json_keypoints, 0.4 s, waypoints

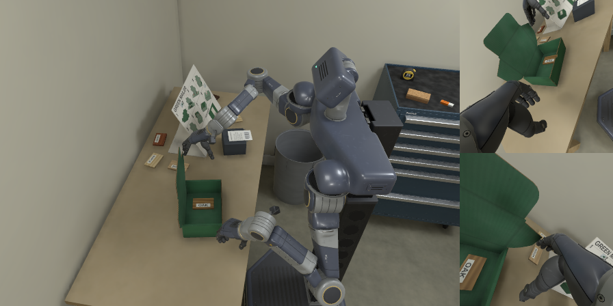R 480 -218 184, -1 0 -100, 97 -25 -1, 96, tips 15 -12 123, 21 105 124, 4 106 126, -13 106 122, -27 102 104. L 336 187 153, 0 0 -100, -70 71 0, 42, tips 15 -18 125, 21 -75 125, 4 -75 125, -12 -75 121, -28 -77 109. Base. Camera 390 923 1241, -3 -74 -68, -100 2 2
{"right": {"points": [480.7, -218.1, 303.5, 423.6, -204.0, 183.9, 535.9, -233.0, 183.1], "thumb": [15.1, -12.3, 122.9], "index": [21.3, 105.0, 124.5], "middle": [4.3, 105.9, 125.7], "ring": [-12.6, 106.5, 121.6], "little": [-27.1, 101.5, 103.7]}, "left": {"points": [335.8, 186.8, 272.6, 313.7, 209.2, 152.7, 357.3, 165.3, 152.5], "thumb": [14.7, -18.3, 124.7], "index": [21.4, -75.1, 125.2], "middle": [3.9, -75.3, 125.4], "ring": [-12.5, -75.4, 121.4], "little": [-27.8, -77.4, 108.9]}, "base": [0.0, 0.0, 0.000]}

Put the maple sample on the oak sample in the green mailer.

{"right": {"points": [613.0, -312.4, 277.2, 557.6, -294.3, 157.4, 667.8, -330.5, 157.1], "thumb": [15.7, -12.6, 122.9], "index": [21.2, 104.8, 124.5], "middle": [3.7, 107.0, 125.1], "little": [-27.9, 104.7, 101.6]}, "left": {"points": [336.1, 187.0, 272.3, 314.0, 209.3, 152.5, 357.6, 165.4, 152.2], "thumb": [14.8, -18.4, 124.7], "middle": [3.7, -75.3, 125.6]}}
